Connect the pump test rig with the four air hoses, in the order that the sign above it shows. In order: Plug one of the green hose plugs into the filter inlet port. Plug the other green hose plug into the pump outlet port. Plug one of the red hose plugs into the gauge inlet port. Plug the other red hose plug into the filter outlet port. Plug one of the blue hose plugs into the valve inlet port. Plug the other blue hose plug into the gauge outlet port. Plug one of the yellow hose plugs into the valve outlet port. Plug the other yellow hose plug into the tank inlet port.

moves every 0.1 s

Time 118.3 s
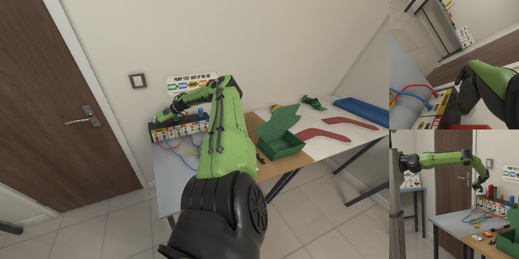C540 R450623405471590532412487455013t518527606i518567608m506544574r490540566e525547354 E431540

R501477498e500478500
R501476499e500478500
R501477499e500478500
R501475499e500477500
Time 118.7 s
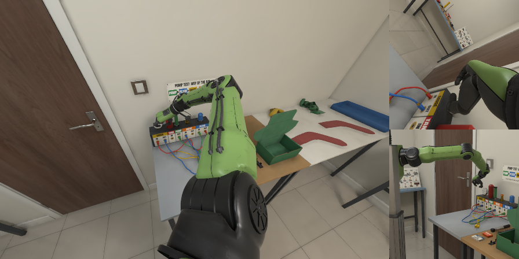C540 R450623405471590532411487455013t518527606i518567608m506544574r490540566e525547354 E431540

R501476498e500478500
R500476498e500478500
R500476498e500478500
R501475499e500477500
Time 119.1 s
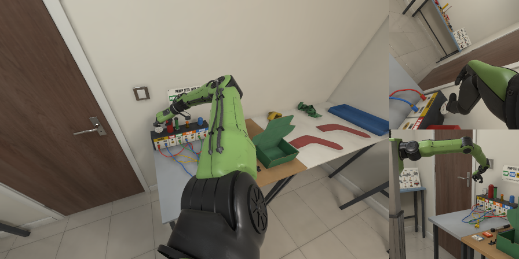C540 R450623404471590532412487455013t518527606i518567608m506544574r490540566e525546354 E431540

R501476499e500478500
R501476499e500478500
R501477499e501478500
R500481499e501479500
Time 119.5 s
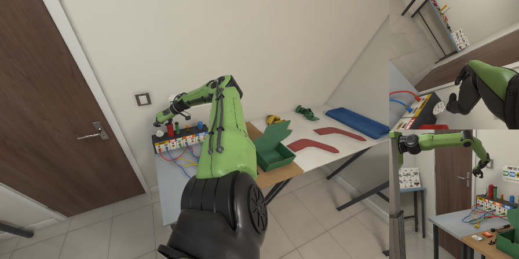C540 R450623405471590532412487455013t518527606i518567608m506544574r490540566e525546354 E431540

R500486498e502484500
R500491499e501490500
R500496500
hold
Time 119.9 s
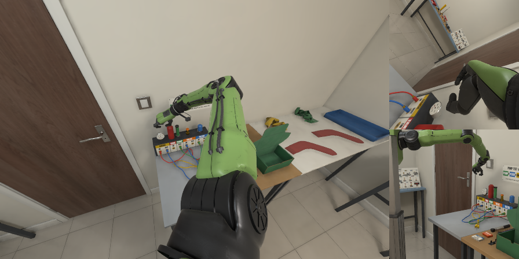C540 R450625404471590533411488456013t518527606i518567608m506544574r490540566e525548355 E431540

hold
hold
hold
R505512501500507501500
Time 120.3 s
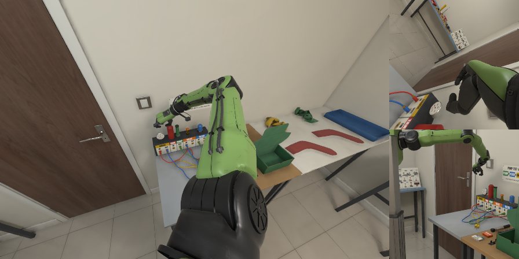C540 R450625404471590533411488456013t518527606i518567608m506544574r490540566e525548354 E431540

R510527503499515502500
R516540503498522503500
R520545503499527503500
R524546501499530502500
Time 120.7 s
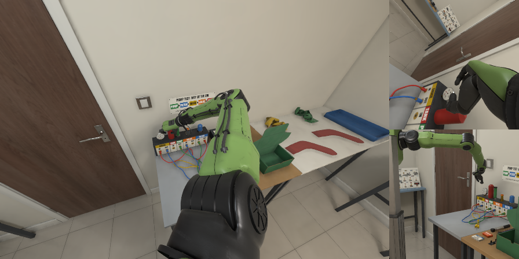C540 R456640406479590539403484484013t518527606i518567608m506544574r490540566e533558353 E431540

R526543498500530502500
R527540496500531501500
R529537495500531501500
R531535494500532500500
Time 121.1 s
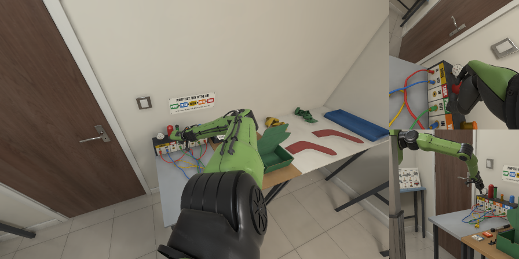C540 R469657405495590544406481528013t518527606i518567608m506544574r490540566e544574347 E431540

R532532493500533499500
R533529491500534498500
R535528489499534497500
R536526487499534495500
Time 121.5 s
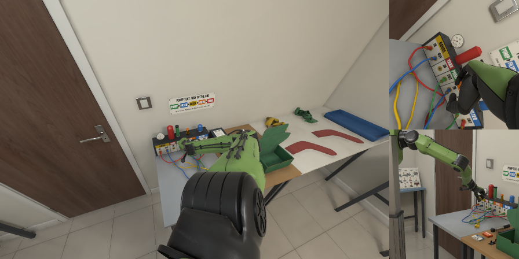C540 R484671401518590539430484570013t518527606i518567608m506544574r490540566e549591338 E431540

R537524486499535494500
R536521484498534493500
R537520483498534491500
R537517482497534489500
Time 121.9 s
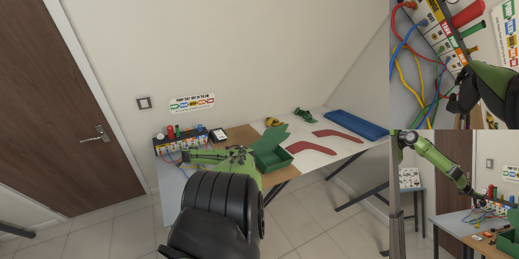C540 R502682393546587517477492597013t518527606i518567608m506544574r490540566e546606330 E431540

R537516480497533488500
R538513478497532487500
R538512477496532486500
R538510475496531485500
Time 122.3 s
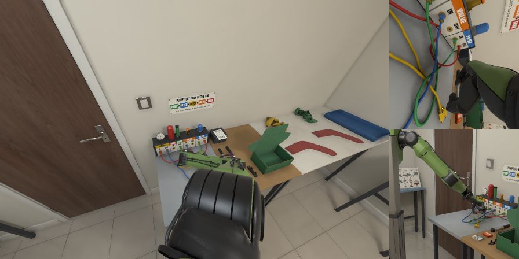C540 R519687382562577486524498597013t518527606i518567608m506544574r490540566e538616325 E431540

R536507475496529484500
R531504477496524486500
R523503481497518489500
R513501490498510494500
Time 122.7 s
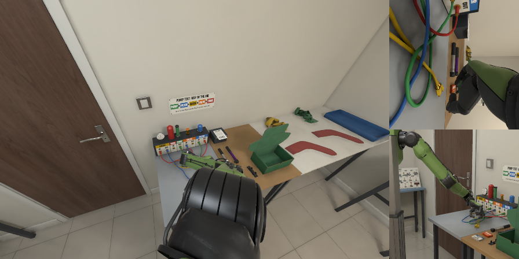C540 R530689372566565462553496585013t518527606i518567608m506544574r490540566e530620323 E431540

hold
R501499500500500499500
hold
hold
hold
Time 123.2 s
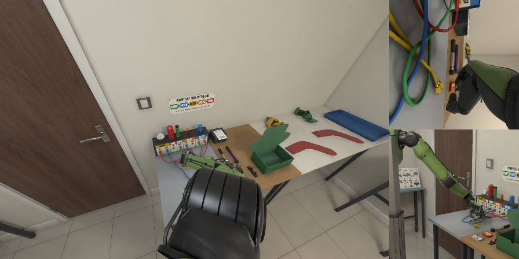C540 R531689372566564461554496584013t518527606i518567608m506544574r490540566e530620323 E431540

R498496504499504498500
R496491508498508497500
R494486513497512497500
R494482515496514497500
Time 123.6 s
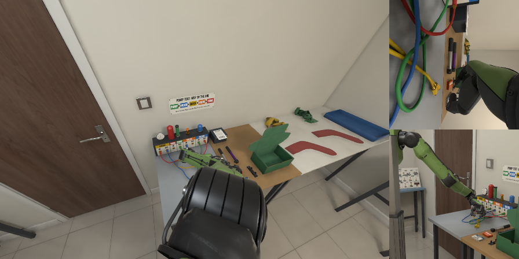C540 R530686375564561453562496578013t518527606i518567608m506544574r490540566e522619327 E431540

R494477516496515499500
R494475514495516500500
R494474512495516502500
R494473510496515503500
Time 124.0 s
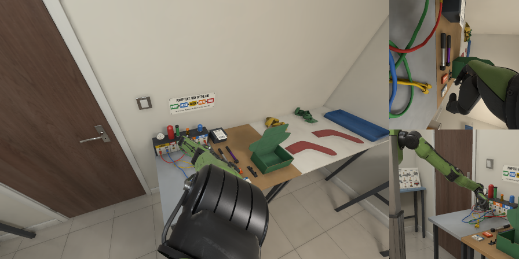C540 R526675380550557435579502562013t518527606i518567608m506544574r490540566e508611336 E431540

R495476507497512503500
R496481504498509503500
R498490502499505502500
hold
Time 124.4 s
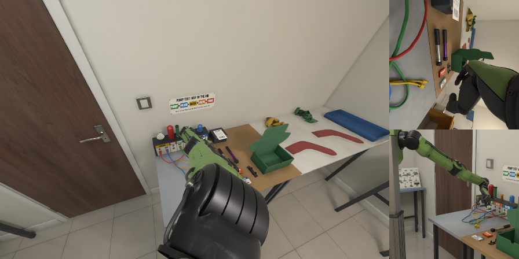C540 R524668382538557427586507550013t518527606i518567608m506544574r490540566e502603342 E431540

hold
hold
B500500504
B500500513
B500500527
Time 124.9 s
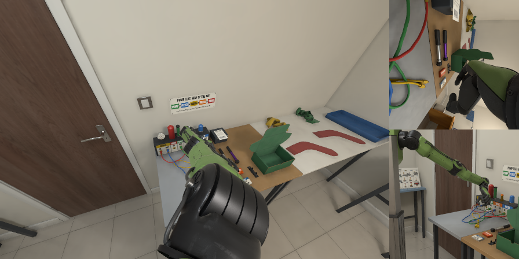C540 R524668382538557427586507550013t518527606i518567608m506544574r490540566e501603342 E431540

R498499499 B500500541
R497499499 B500500554
B500500563
B500500571
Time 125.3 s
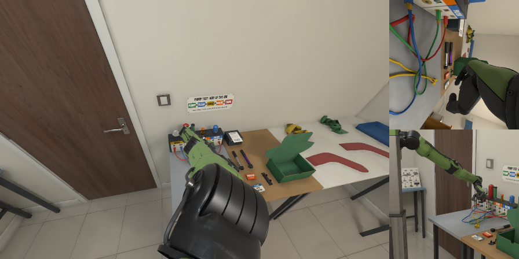C540 R524667382538557427586507550013t518527606i518567608m506544574r490540566e501603341 E431540

R499500500 B500500575
B500500576
B500500574
B500500570
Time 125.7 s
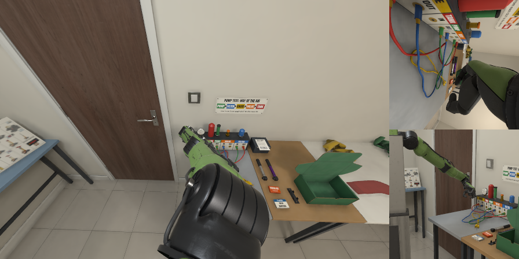C540 R524668382538557427586507550013t518527606i518567608m506544574r490540566e502603341 E431540

B500500563
B500500554
B500500543
R501500500 B500500529
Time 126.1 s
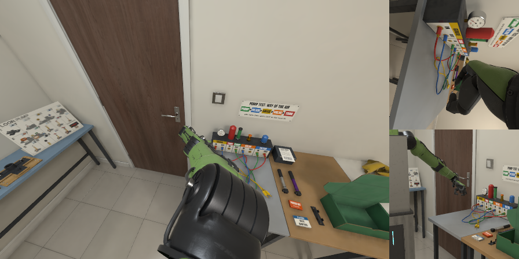C540 R524668382538557427586507550013t518527606i518567608m506544574r490540566e500603341 E431540

R502500500 B500500515
R503500500 B498500509
B491500515
R500499500 B482500530
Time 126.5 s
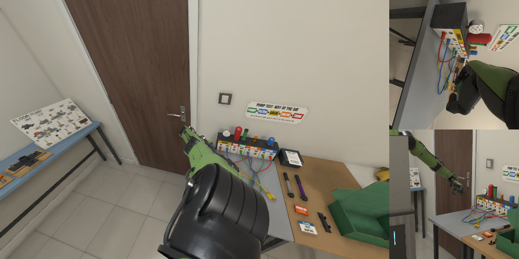C540 R525668382538557427586507550013t518527606i518567608m506544574r490540566e502603341 E431540

B473499546
R500499498 B467498559
B462498567
R499500500 B459497571
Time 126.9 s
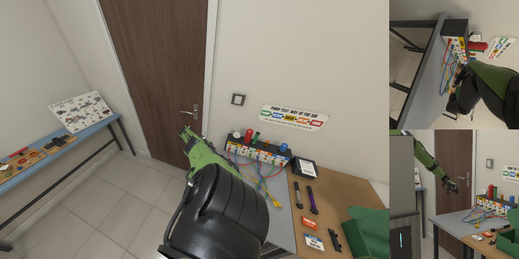C540 R524667382538557427586507550013t518527606i518567608m506544574r490540566e502603342 E431540

B458497573
B459497572
B462498564
B467498555
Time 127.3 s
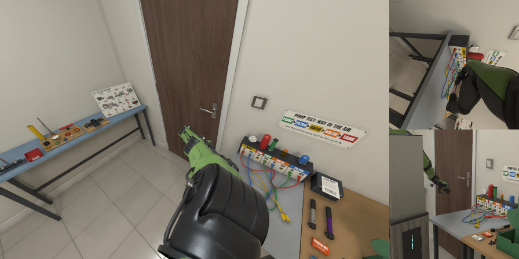C540 R523667382538557427586507550013t518527606i518567608m506544574r490540566e501603342 E431540

B474499545
B482499531
R500500501 B491499515
R501500500 B493500498
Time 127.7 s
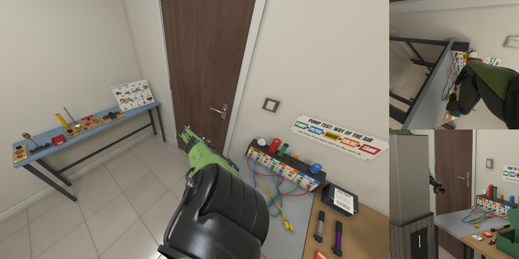C540 R523667382538557427586507550013t518527606i518567608m506544574r490540566e501603342 E431540

B486500479
B472501461
R506500499 B460502446
R508499498 B451502436
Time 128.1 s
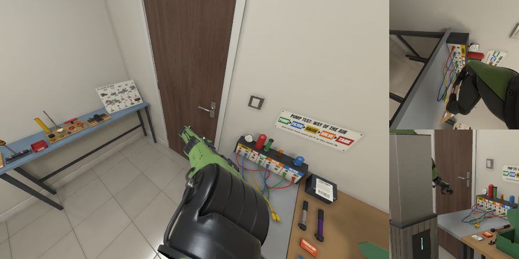C540 R525668382539556427586506550013t518527606i518567608m506544574r490540566e509603340 E431540

B447503433
B448503433
B453502439
R498500500500500500500 B463502452
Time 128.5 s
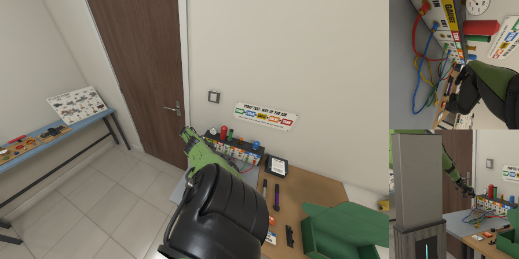C540 R524668382538557427586507550013t518527606i518567608m506544574r490540566e501603342 E431540

R497500500 B475501467
B489500485
R494500500
hold
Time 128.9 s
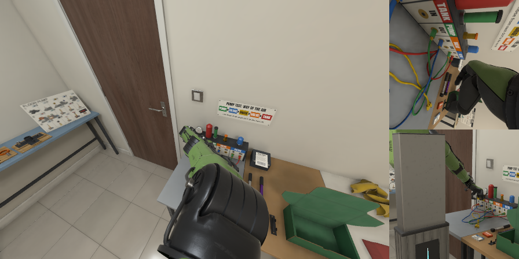C540 R524668382537557427586508550013t518527606i518567608m506544574r490540566e499602342 E431540

R497500500
hold
hold
hold
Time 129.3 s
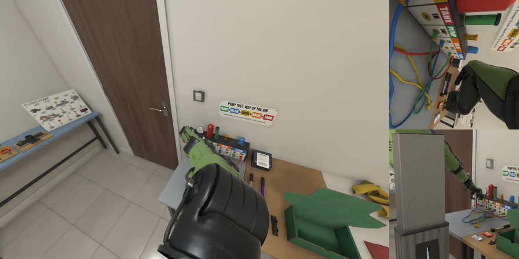C540 R524668382538557427586507550013t518527606i518567608m506544574r490540566e501603342 E431540

hold
hold
hold
hold
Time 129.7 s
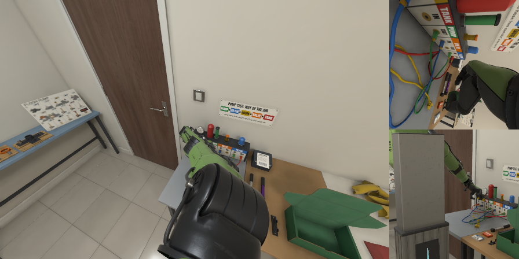C540 R524668382538557427586507550013t518527606i518567608m506544574r490540566e502603341 E431540

R500501500
R500507500e500507500
R499516500e500516500
R500523500e500523500
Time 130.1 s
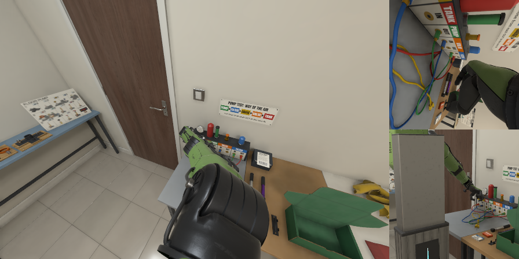C540 R524668382538557427586507550013t518527606i518567608m506544574r490540566e502603342 E431540

R500527501e499524499
R500528500e499524499
R499526500e499523499
R499523500e500523500
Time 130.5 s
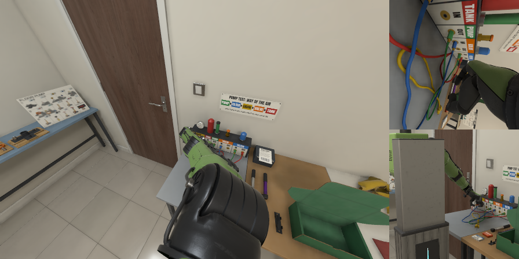C540 R524669382538557427586507550013t518527606i518567608m506544574r490540566e501603341 E431540

R500518501e501522501
R500511501e502515501
hold
hold
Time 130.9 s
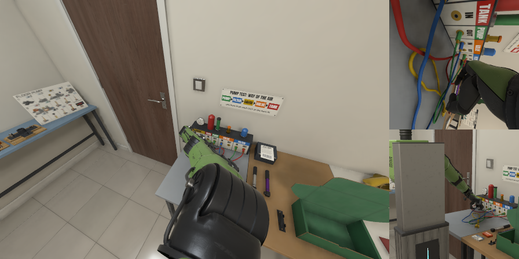C540 R524667382538557427586507550013t518527606i518567608m506544574r490540566e502603341 E431540

hold
hold
hold
R496495509503499501500
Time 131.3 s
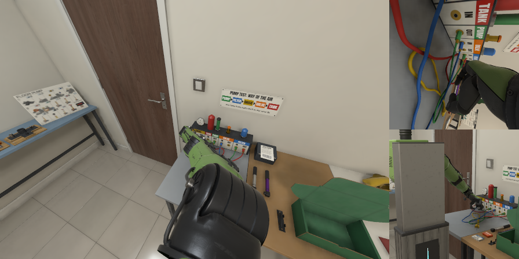C540 R524667382538557427586507550013t518527606i518567608m506544574r490540566e502603342 E431540

R491490517506497503500
R482490524508491505500
R476496523508486506500
R482505507505486501500
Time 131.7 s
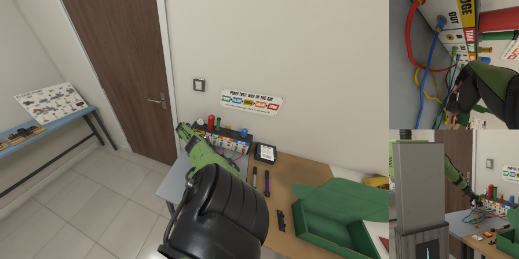C540 R517665391542566438579507561013t518527606i518567608m506544574r490540566e503603342 E431540

R494512489502490496500
R504514479499496494500
R509509480498501494500
R506505487
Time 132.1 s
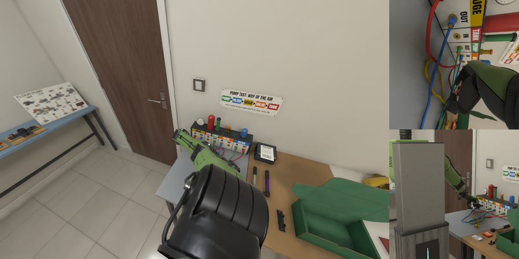C540 R517669386551564442574502567013t518527606i518567608m506544574r490540566e509610337 E431540

hold
R500500499500500500500
hold
hold
hold
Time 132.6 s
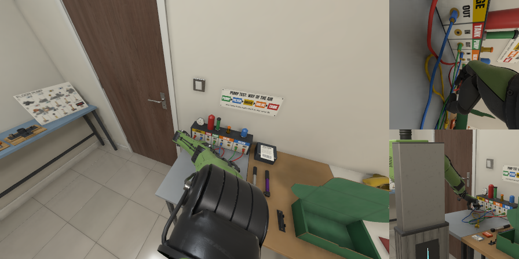C540 R518670384552562441574500567013t518527606i518567608m506544574r490540566e509610336 E431540

hold
R500497500
R500491500e500491500
R501482500e499482500
R501476499e500476500
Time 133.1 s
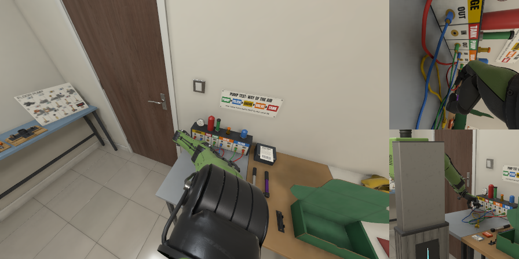C540 R518669384552562441575501567013t518527606i518567608m506544574r490540566e509610336 E431540

R500474499e501477500
R500475499e500477500
R500480499e499478500
R500489499e499486500
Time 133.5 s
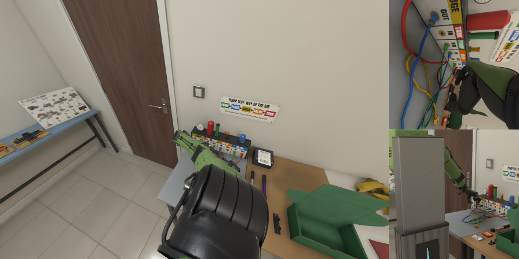C540 R518669384552562441575500567013t518527606i518567608m506544574r490540566e509610336 E431540

hold
R500500500
hold
hold
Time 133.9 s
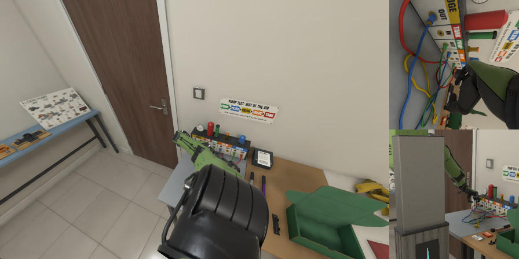C540 R518670384552562441575501567013t518527606i518567608m506544574r490540566e509610336 E431540

hold
R504509502500496501500
R509519503500491502500
R516525493500490499500
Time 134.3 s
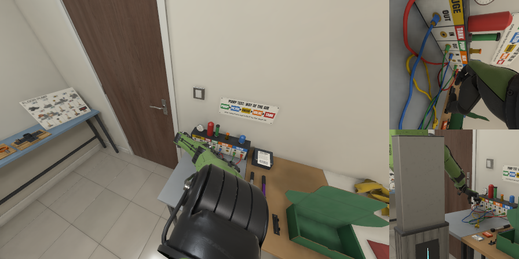C540 R521674385555563444570502571013t518527606i518567608m506544574r490540566e511612335 E431540

R521524482500491495500
R521519477500493494500
R517512479500495495500
R509506487
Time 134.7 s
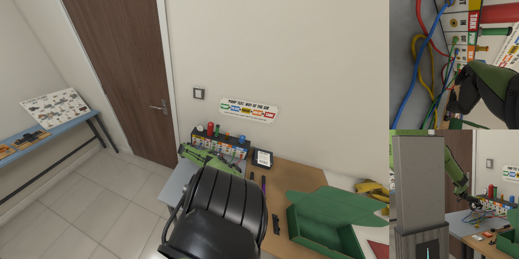C540 R528681378563559450563498578013t518527606i518567608m506544574r490540566e521617329 E431540

hold
hold
hold
B500500499
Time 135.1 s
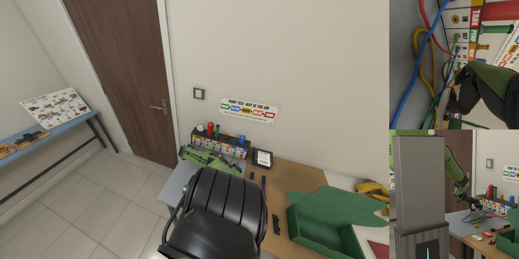C540 R530682376565558451562497578013t518527606i518567608m506544574r490540566e522618328 E431540

B500500491
B500500475
R501500500 B500500456
B500500443
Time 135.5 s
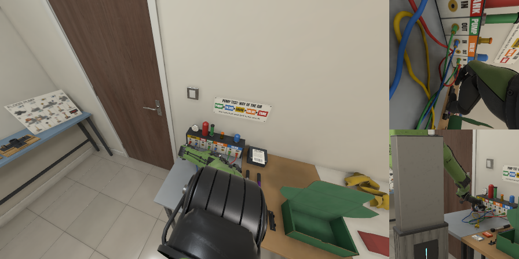C540 R530682376565558451562497578013t518527606i518567608m506544574r490540566e523618328 E431540

R502500500 B500500435
R501500500 B500500433
B500500437
B500500447
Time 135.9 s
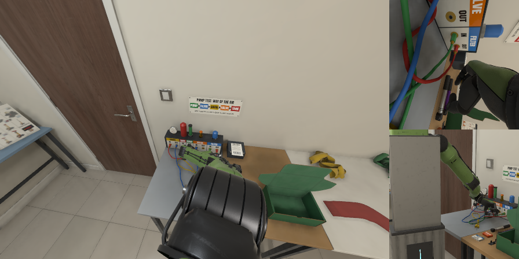C540 R530682376565558451562497578013t518527606i518567608m506544574r490540566e522618328 E431540

B500500461
B500500479
R498499499
hold
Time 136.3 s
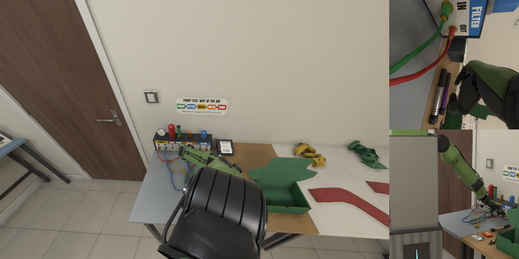C540 R530682376565558451562497578013t518527606i518567608m506544574r490540566e522618328 E431540

hold
hold
hold
R498502496501495501500
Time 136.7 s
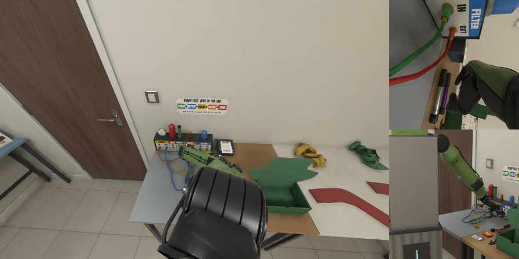C540 R530682376565558451562497578013t518527606i518567608m506544574r490540566e522618328 E431540

R495505491503490503500
R492507482505486505500
R491506475507485507500
R488504466507485510500
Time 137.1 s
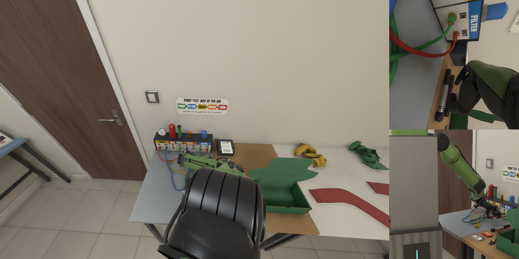C540 R527685370568566468547495588013t518527606i518567608m506544574r490540566e535619323 E431540

R484503458506487514500
R479503450505491517500
R478503447504495519500
R480502453502498517500
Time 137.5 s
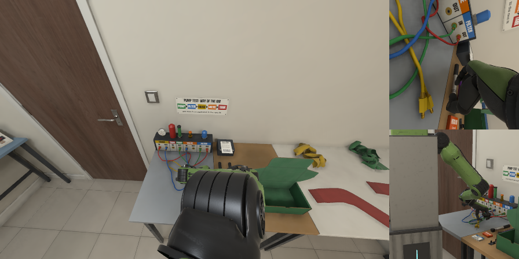C540 R520686351555582483534497594013t518527606i518567608m506544574r490540566e550618314 E431540

R484501464500500513500
R490501480500501508500
hold
hold
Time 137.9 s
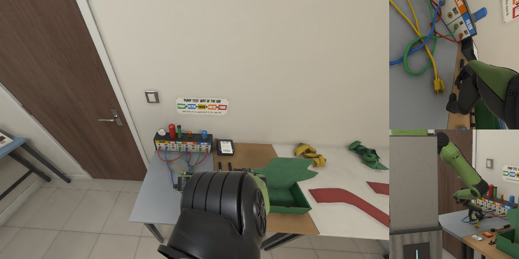C540 R515687341543589484534500594013t518527606i518567608m506544574r490540566e554618309 E431540

R499501500
hold
hold
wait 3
Rt504502501i499503502m500500501
